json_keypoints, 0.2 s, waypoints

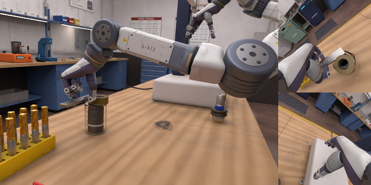R 522 65 340, 0 0 -100, 100 0 0, 96, tips 15 -12 123, 21 106 124, 4 106 125, -13 107 122, -28 104 102. L 628 613 107, 0 0 -100, -95 -30 0, 11, tips 18 -28 107, 18 -64 108, 6 -45 63, -10 -43 56, -22 -42 51. Base. Camera 118 974 268, 61 -76 -20, -77 -63 5
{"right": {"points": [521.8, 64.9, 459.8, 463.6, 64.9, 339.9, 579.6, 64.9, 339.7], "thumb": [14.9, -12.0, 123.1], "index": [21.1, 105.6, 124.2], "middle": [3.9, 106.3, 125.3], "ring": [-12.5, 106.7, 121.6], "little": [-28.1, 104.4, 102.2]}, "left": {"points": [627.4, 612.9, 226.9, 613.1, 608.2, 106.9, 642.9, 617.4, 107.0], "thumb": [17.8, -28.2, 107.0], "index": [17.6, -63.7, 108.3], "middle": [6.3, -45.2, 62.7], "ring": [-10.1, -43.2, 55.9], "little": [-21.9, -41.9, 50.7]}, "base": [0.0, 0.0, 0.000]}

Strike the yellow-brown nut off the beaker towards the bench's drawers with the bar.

{"right": {"points": [521.1, 64.6, 460.1, 463.0, 64.6, 340.2, 579.0, 64.6, 340.1]}, "left": {"points": [612.5, 608.4, 228.4, 603.5, 605.0, 108.3, 622.6, 610.9, 108.4], "thumb": [17.9, -36.0, 103.1], "index": [19.3, -54.6, 104.1], "middle": [6.4, -44.4, 63.2], "ring": [-10.4, -42.6, 56.2], "little": [-21.5, -41.9, 50.7]}}
